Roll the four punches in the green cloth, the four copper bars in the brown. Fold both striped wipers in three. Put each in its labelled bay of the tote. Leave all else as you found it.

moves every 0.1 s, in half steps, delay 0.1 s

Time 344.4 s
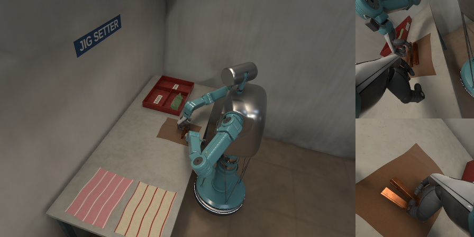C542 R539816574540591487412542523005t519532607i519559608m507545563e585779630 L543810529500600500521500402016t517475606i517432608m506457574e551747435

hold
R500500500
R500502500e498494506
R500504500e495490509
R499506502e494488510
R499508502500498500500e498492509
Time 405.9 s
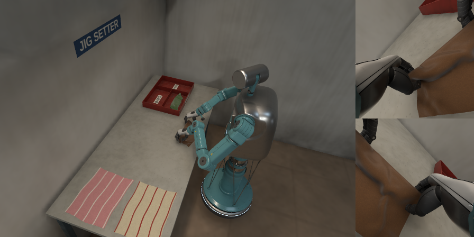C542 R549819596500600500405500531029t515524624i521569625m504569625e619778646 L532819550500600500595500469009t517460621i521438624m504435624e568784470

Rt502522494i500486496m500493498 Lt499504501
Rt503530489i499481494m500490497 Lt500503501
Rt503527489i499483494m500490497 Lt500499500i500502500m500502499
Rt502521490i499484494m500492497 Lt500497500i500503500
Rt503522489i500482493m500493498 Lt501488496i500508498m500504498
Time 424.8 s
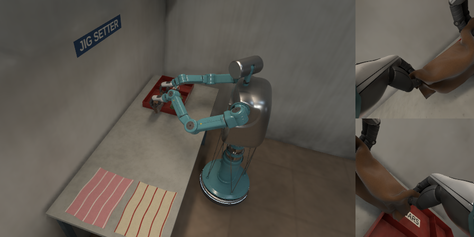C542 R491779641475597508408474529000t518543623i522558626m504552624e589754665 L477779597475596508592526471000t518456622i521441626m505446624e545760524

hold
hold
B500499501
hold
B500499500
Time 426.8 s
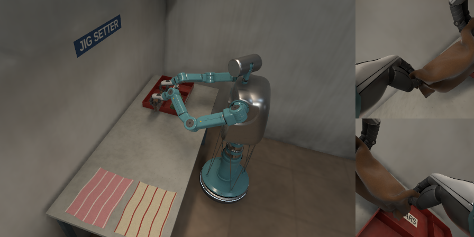C542 R490779647475597508408474529000t518543623i522558626m504552624e588754671 L476779603475596508592526471000t518456622i521441626m505446624e545760530

B501495500
B502495500
B502495500
B502495500
B502495500
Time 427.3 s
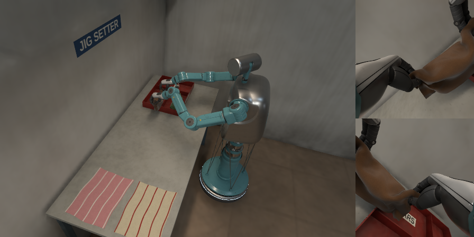C542 R490779650475597508408474529000t518543623i522558626m504552624e588754674 L476779606475596508592526471000t518456622i521441626m505446624e545760533

B502495500
B501496500
B501496500
B501496500
B501496500
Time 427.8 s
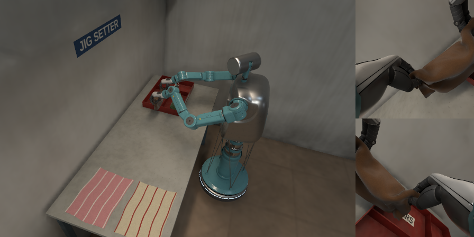C542 R491779652475597508408474529000t518543623i522558626m504552624e588754676 L476779608475596508592526471000t518456622i521441626m505446624e545760535

B501497500
B501497500
B501497500
hold
B501498500
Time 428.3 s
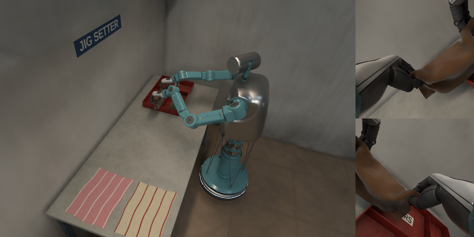C542 R491779654475597508408474529000t518543623i522558626m504552624e588754678 L476779610475596508592526471000t518456622i521441626m505446624e545760537

hold
hold
hold
hold
B500499500
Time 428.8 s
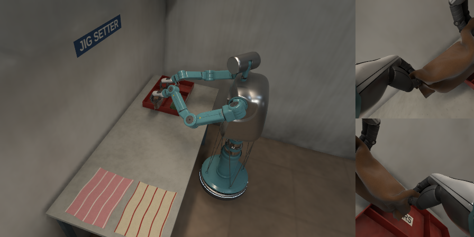C542 R490779655475597508408474529000t518543623i522558626m504552624e588754679 L476779611475596508592526471000t518456622i521441626m505446624e545760538

hold
B501499500
B501499500
B501498500
B501497500
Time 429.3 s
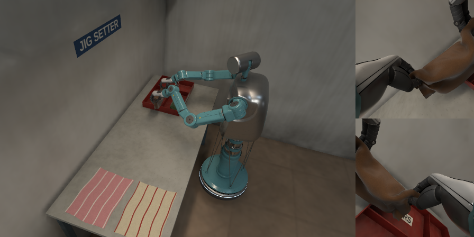C542 R490779655475597508408474529000t518543623i522558626m504552624e588754679 L476779611475596508592526471000t518456622i521441626m505446624e545760538

B501497500
B501497500
B501497500
B501497500
B501496500
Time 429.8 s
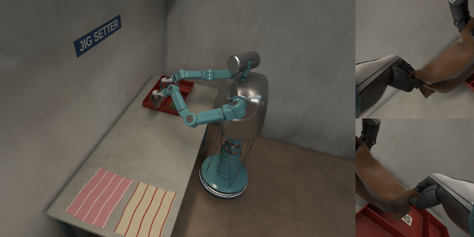C542 R490779657475597508408474529000t518543623i522558626m504552624e588754681 L476779613475596508592526471000t518456622i521441626m505446624e545760540

B501496500
B502496501
B502495500
B502495500
B501495500
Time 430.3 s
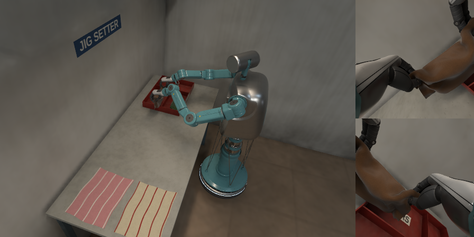C542 R490779659475597508408474529000t518543623i522558626m504552624e588754683 L476779615475596508592526471000t518456622i521441626m505446624e545760542

B501495500
B502495500
B502495500
B502495500
B502495500
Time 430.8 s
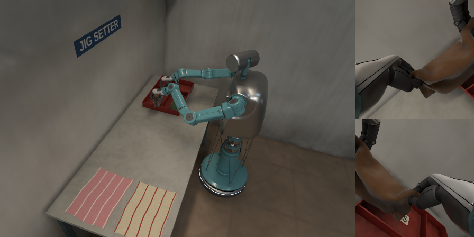C542 R490779662475597508408474529000t518543623i522558626m504552624e588754686 L476779618475596508592526471000t518456622i521441626m505446624e545760545

B502495500
B501495500
B501495500
B502496500
B502496500
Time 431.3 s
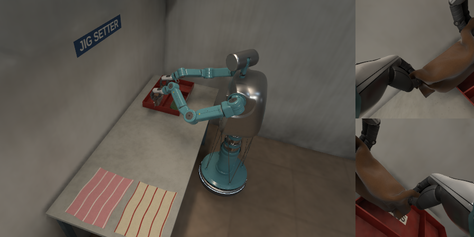C542 R490779665475597508408474529000t518543623i522558626m504552624e588754689 L476779621475596508592526471000t518456622i521441626m505446624e545760548

B501496500
B501496500
B501496500
B501497500
B501497500
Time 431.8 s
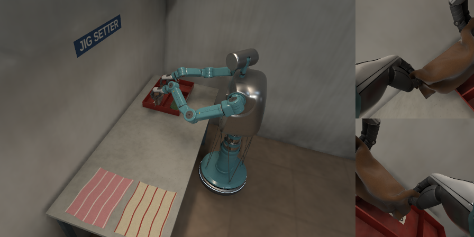C542 R490779667475597508408474529000t518543623i522558626m504552624e588754692 L476779623475596508592526471000t518456622i521441626m505446624e545760550

B501497500
hold
B501498500
hold
hold
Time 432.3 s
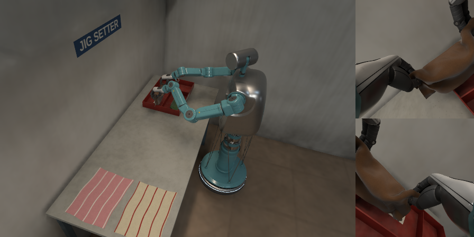C542 R490779669475597508408474529000t518543623i522558626m504552624e588754693 L476779625475596508592526471000t518456622i521441626m505446624e545760552

hold
hold
B500499500
hold
B501499500
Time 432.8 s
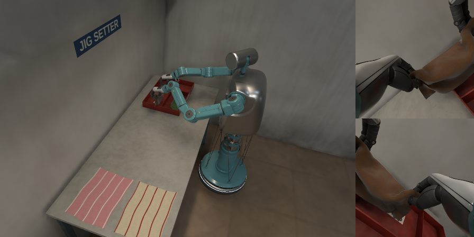C542 R490779669475597508408474529000t518543623i522558626m504552624e588754693 L476779625475596508592526471000t518456622i521441626m505446624e545760552

B501498500
hold
B501498500
B501497500
B501497500
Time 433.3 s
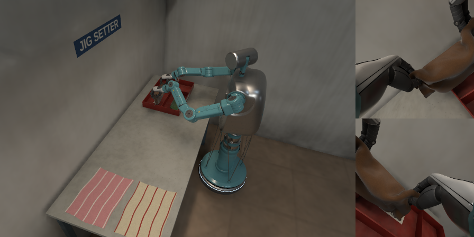C542 R490779670475597508408474529000t518543623i522558626m504552624e588754694 L476779626475596508592526471000t518456622i521441626m505446624e544760553

B501497500
B501496500
B501496501
B501496500
B502496500
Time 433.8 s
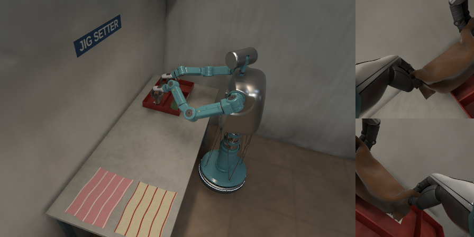C542 R490779672475597507408474529000t518543623i522558626m504552624e588754696 L476779628475596508592526471000t518456622i521441626m505446624e544760555

B502495500
B502495500
B502495500
B501495500
B501495500
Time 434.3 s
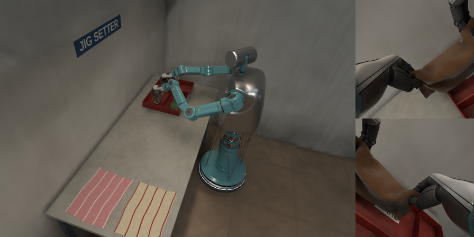C542 R490779675475597507408474529000t518543623i522558626m504552624e588754699 L476779631475596508592526471000t518456622i521441626m505446624e544760558

B502495500
B502495500
B502495500
B502495500
B502495500
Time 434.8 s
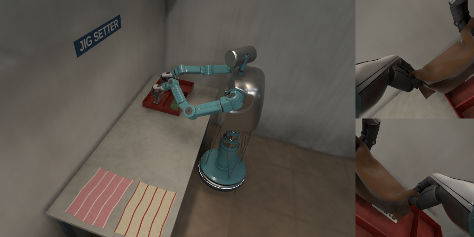C542 R490779678475597507408474529000t518543623i522558626m504552624e588754702 L476779634475596508592526471000t518456622i521441626m505446624e544760561

B501496500
B501496500
B501496500
B502496500
B502496500
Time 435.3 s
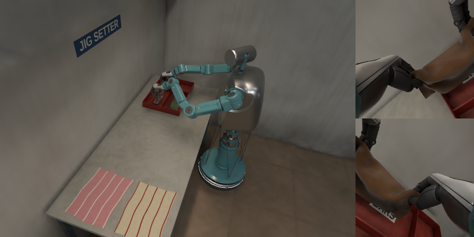C542 R490779680475597508408474529000t518543623i522558626m504552624e588754704 L476779636475596508592526471000t518456622i521441626m505446624e544760563

B501496500
B501497500
B501497500
B501497500
hold
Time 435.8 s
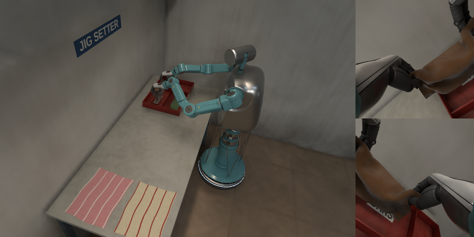C542 R490779682475597508408474529000t518543623i522558626m504552624e587754706 L476779638475596508592526471000t518456622i521441626m505446624e544760565

B500499500
B500499500
hold
hold
B501499500
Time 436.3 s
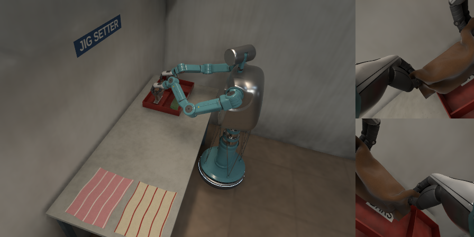C542 R490779683475597507408474529000t518543623i522558626m504552624e588754707 L476779639475596508592526471000t518456622i521441626m505446624e544760566

hold
hold
B500499500
B500498500
B501497500
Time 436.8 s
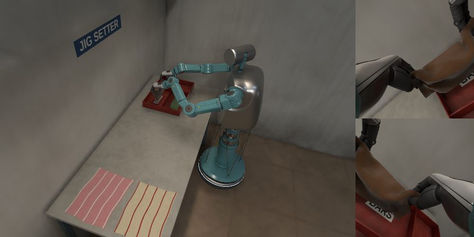C542 R490779683475597508408474529000t518543623i522558626m504552624e587754708 L476779639475596508592526471000t518456622i521441626m505446624e544760566

B501497500
B501497500
B501497500
B501497500
B501496500
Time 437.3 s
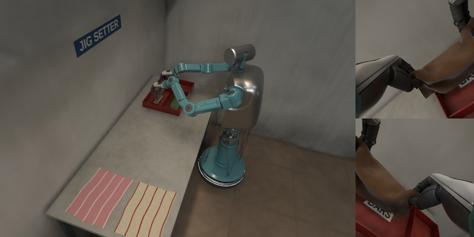C542 R490779685475597508408474529000t518543623i522558626m504552624e587754709 L476779641475596508592526471000t518456622i521441626m505446624e544760568

B502496500
B502495500
B502495500
B501495501
B501495501
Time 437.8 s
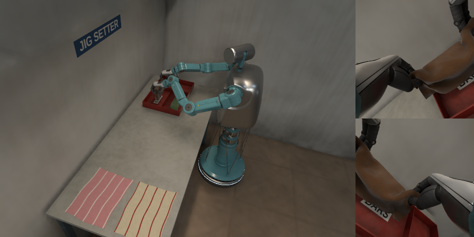C542 R490779688475597508408474529000t518543623i522558626m504552624e587754712 L476779644475596508592526471000t518456622i521441626m505446624e544760571

B502495500
B502495499
B502495500
B502495500
B502495500
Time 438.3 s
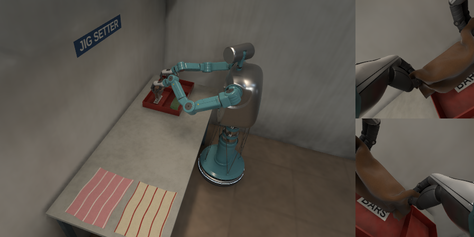C542 R490779690475597507408474529000t518543623i522558626m504552624e587754715 L475779647475596508592526471000t518456622i521441626m505446624e544760573

B501496500
B501496500
B502496500
B502495500
B501496500
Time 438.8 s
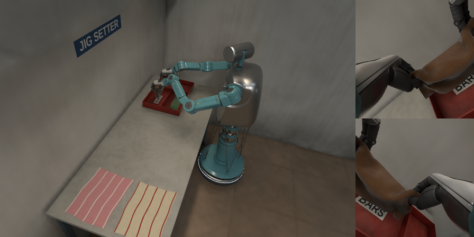C542 R490779693475597508408474529000t518543623i522558626m504552624e587754717 L476779649475596508592526471000t518456622i521441626m505446624e544760576

B501496500
Li499526488 B501497500
B501497500
B501498500
Lt502470484 B501498500
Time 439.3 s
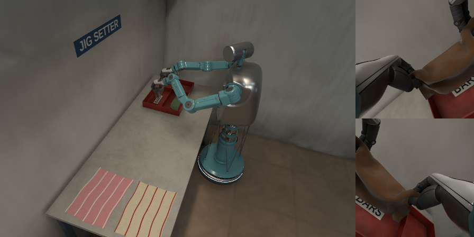C542 R489779695475597507408474529000t518543623i522558626m504552624e587754719 L475779651475596508592526471000t518456622i520441626m505447624e544760578

B501498500
hold
Lt502470483m500509495
hold
hold
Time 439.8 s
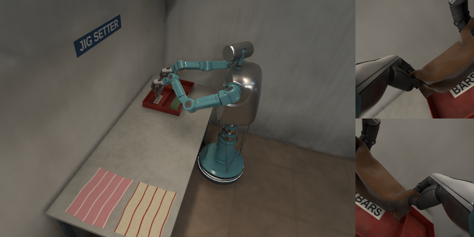C542 R489779696475597507408474529000t518543623i522558626m504552624e587754720 L475779652475596508592526471000t518456623i520441626m505446624e544760579

hold
hold
hold
R499498502 L499496502
R495498503 L495498503
